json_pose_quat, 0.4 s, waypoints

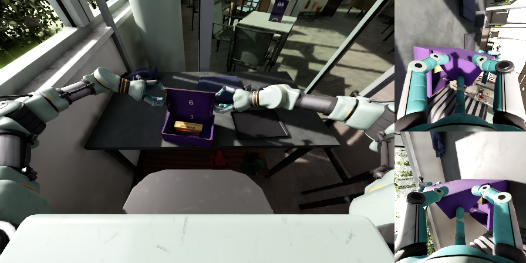R 564 -98 976, 39 78 -49, -60 -19 -78, 52, tips 0 -34 147, 29 17 147, -30 17 146. L 601 164 979, 16 -86 -49, 53 -34 77, 52, tips 0 34 147, 29 -16 146, -31 -18 147. Base. Camera 100 0 1402, 58 0 -82, 0 -100 0
{"right": {"position": [0.564, -0.098, 0.976], "rotation": [0.505, -0.772, 0.387, -0.001], "gripper": 0.052, "thumb": [0.000, -0.034, 0.147], "index": [0.029, 0.017, 0.147], "middle": [-0.030, 0.017, 0.146]}, "left": {"position": [0.601, 0.164, 0.979], "rotation": [0.498, 0.817, 0.282, -0.074], "gripper": 0.052, "thumb": [0.000, 0.034, 0.147], "index": [0.029, -0.016, 0.146], "middle": [-0.031, -0.018, 0.147]}, "base": [0.000, 0.000, 0.000]}

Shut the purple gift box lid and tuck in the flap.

{"right": {"position": [0.517, -0.082, 0.938], "rotation": [0.517, -0.825, 0.216, -0.071], "gripper": 0.053, "index": [0.030, 0.017, 0.147], "middle": [-0.032, 0.017, 0.147]}, "left": {"position": [0.551, 0.163, 0.940], "rotation": [0.524, 0.845, 0.107, -0.008], "gripper": 0.053, "middle": [-0.032, -0.017, 0.147]}, "base": [-0.001, 0.000, 0.000]}
